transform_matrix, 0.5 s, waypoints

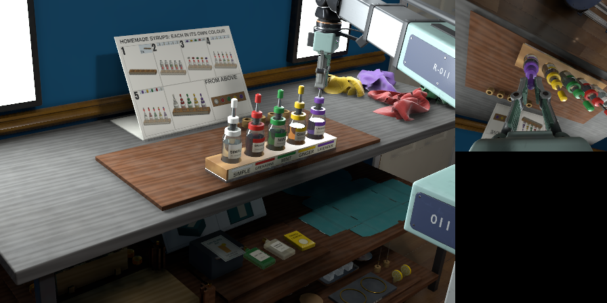R -209 -634 204, 0 0 -100, 90 45 0, 13. Base. Camera 900 277 588, -60 -69 -39, -77 64 5
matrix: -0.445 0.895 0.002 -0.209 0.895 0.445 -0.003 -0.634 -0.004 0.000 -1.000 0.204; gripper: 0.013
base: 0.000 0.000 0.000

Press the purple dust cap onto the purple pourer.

matrix: -0.438 0.899 -0.004 -0.209 0.899 0.438 0.003 -0.634 0.004 -0.002 -1.000 0.202; gripper: 0.031
